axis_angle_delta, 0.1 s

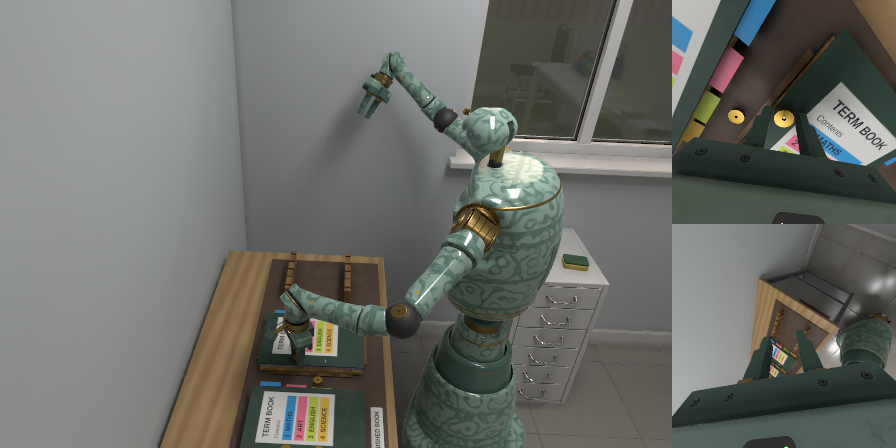R 593 -313 502, 31 48 -82, -45 -69 -57, 34. L 450 513 60, 0 -1 -100, 75 -66 0, 35. Base. Camera -63 1501 1193, 33 -79 -52, -91 -40 3

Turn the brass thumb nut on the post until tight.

right position: 0.0 0.0 0.0
left position: 0.1 0.0 0.0; rotation: 0.00 -0.08 -1.00 0.3; gripper: 3.6
base: 0.0 0.0 0.0
